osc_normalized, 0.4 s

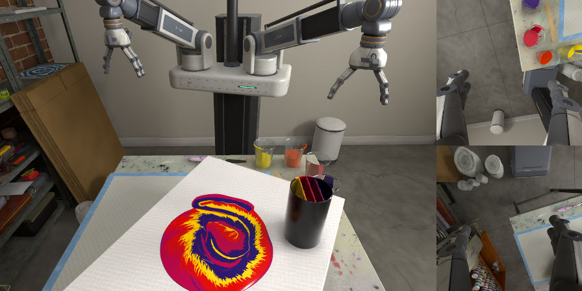R 484 -282 1191, 0 0 -100, 0 100 0, 126, tips 0 -75 146, 12 74 147, -12 74 147. L 461 521 1157, 0 0 -100, 0 -100 0, 126, tips 0 75 145, 12 -74 147, -12 -74 147. Camera 1306 340 1463, -81 -26 -53, -29 96 -2

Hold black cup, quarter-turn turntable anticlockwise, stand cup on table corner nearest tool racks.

[0.018, 0.032, -0.025, 0.033, -0.019, -0.015, -0.75, 0.000, 0.076, 0.000, 0.000, -0.076, 0.000, 0.000, -0.076, 0.000, 0.050, -0.019, -0.001, 0.010, -0.039, 0.000, -0.94, 0.000, -0.031, 0.000, 0.000, 0.031, 0.000, 0.000, 0.031, 0.000]
